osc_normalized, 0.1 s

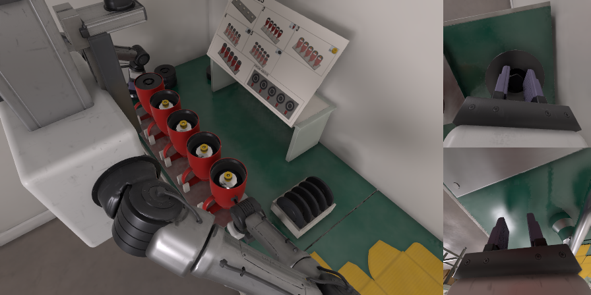R 280 -240 801, 0 0 -100, 99 -15 0, 36. L 321 695 815, -38 15 -91, 37 93 -1, 28. Base. Camera 19 -471 1691, 38 50 -78, 80 -59 0

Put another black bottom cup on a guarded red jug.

[0.000, 0.000, 0.000, 0.000, 0.000, 0.000, 0.23, 0.000, -0.002, -0.003, 0.000, 0.000, 0.000, 1.00, 0.000, 0.000, 0.000]
